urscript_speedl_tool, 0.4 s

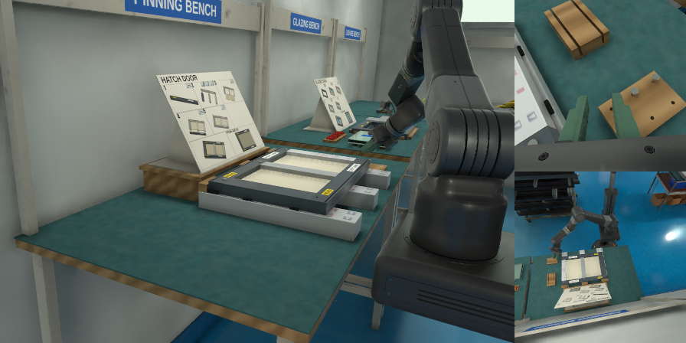R 400 319 1451, -41 69 60, 83 0 56, 26. Base. Camera 1202, 1 28 96, 100 -4 0

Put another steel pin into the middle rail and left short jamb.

speedl(in_tool([-0.013, 0.118, 0.093, 0.00, 0.00, 0.00]), a=5)
rq_move(194)
set_base([0.000, 0.000, 0.000])
